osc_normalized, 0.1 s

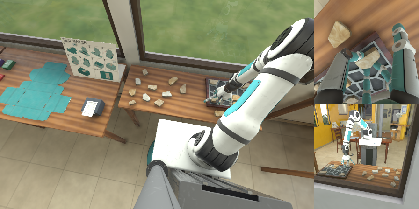R 469 -185 61, 0 0 -100, 100 3 0, 34, tips 0 -24 146, 94 -30 144, 14 20 146, -15 21 146, -92 -30 144. Base. Camera 0 196 894, 38 7 -92, 17 -98 0

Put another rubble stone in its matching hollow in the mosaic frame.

[-0.001, 0.001, -0.011, -0.004, 0.000, 0.010, 0.77, 0.000, 0.000, 0.000, 0.000, 0.000, 0.000, 0.000, 0.000, 0.000, -0.008, -0.001, 0.000, 0.004, 0.006, -0.001, 0.000, 0.000, 0.000]
